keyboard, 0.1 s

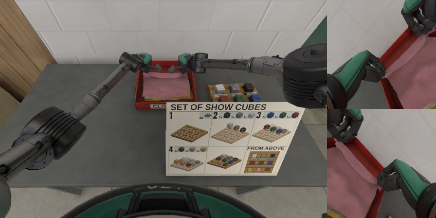R 95 520 606, 1 96 28, -26 -26 93, 0, tips 15 39 124, 21 52 126, 5 52 125, -13 47 122, -27 49 109. L -81 517 605, -1 96 27, -25 26 -93, 0, tips 15 -42 123, 21 -54 125, 4 -53 124, -12 -50 122, -28 -52 109. Base. Head 0 54. Camera 622, 0 82 58, 100 0 0

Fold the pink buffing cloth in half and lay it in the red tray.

R> d1 f2 s8 k2 L> f2 s8 k2
